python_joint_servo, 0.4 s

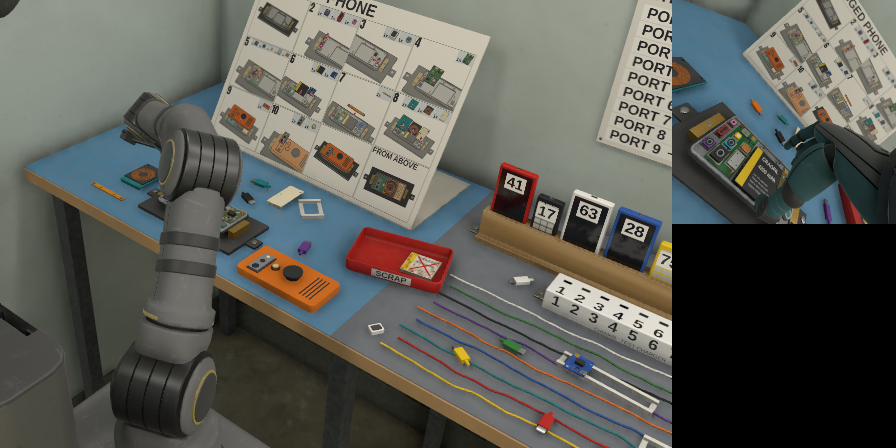R joints -19 32 40 85 -63 61 82, 469 335 68, 2 -4 -100, 100 -6 2, 46, tips 13 0 102, 13 80 105, 5 37 63. Torso joints 405. Base. Camera -364 -495 804, 69 45 -56, 58 -81 7
arm.servo_j([-0.332, 0.566, 0.697, 1.491, -1.093, 1.062, 1.435])
arm.gripper.move(0.046)
arm.move_thumb(0.013, 0.000, 0.102)
arm.move_index(0.013, 0.080, 0.105)
arm.move_middle(0.005, 0.037, 0.063)
torso.move(0.405)
base.move(0.000, 0.000, 0.000)

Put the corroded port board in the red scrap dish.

arm.servo_j([-0.177, 0.484, 0.723, 1.594, -1.027, 0.931, 1.335])
arm.gripper.move(0.020)
arm.move_thumb(0.014, 0.019, 0.091)
arm.move_index(0.014, 0.062, 0.092)
